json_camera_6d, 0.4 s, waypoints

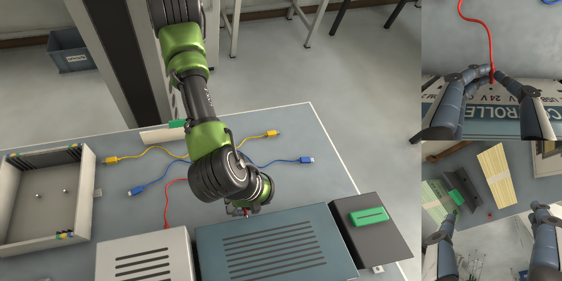R -812 170 447, 0 53 85, -7 85 -53, 126, tips 0 -75 146, 12 74 147, -12 74 147. L 81 161 578, 0 51 86, 99 -12 8, 5, tips 0 11 144, 12 -11 146, -12 -10 146. Base. Camera 1456, 0 -53 -85
{"right": {"position": [-0.812, 0.170, 0.447], "rotation": [0.998, 0.059, -0.039, -0.071, 0.846, -0.528], "gripper": 0.126, "thumb": [0.000, -0.075, 0.146], "index": [0.012, 0.074, 0.147], "middle": [-0.012, 0.074, 0.147]}, "left": {"position": [0.081, 0.161, 0.578], "rotation": [-0.144, -0.850, 0.507, 0.990, -0.123, 0.075], "gripper": 0.005, "thumb": [0.000, 0.011, 0.144], "index": [0.012, -0.011, 0.146], "middle": [-0.012, -0.010, 0.146]}, "base": [0.000, 0.000, 0.000]}

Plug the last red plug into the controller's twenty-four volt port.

{"right": {"position": [-0.812, 0.170, 0.447], "rotation": [0.998, 0.059, -0.038, -0.070, 0.846, -0.529], "gripper": 0.126, "thumb": [0.000, -0.075, 0.146], "index": [0.012, 0.074, 0.147], "middle": [-0.012, 0.074, 0.147]}, "left": {"position": [0.083, 0.172, 0.572], "rotation": [-0.119, -0.853, 0.509, 0.993, -0.102, 0.062], "gripper": 0.000, "thumb": [0.000, 0.000, 0.139], "index": [0.012, 0.000, 0.141], "middle": [-0.012, 0.001, 0.141]}, "base": [0.000, 0.000, 0.000]}
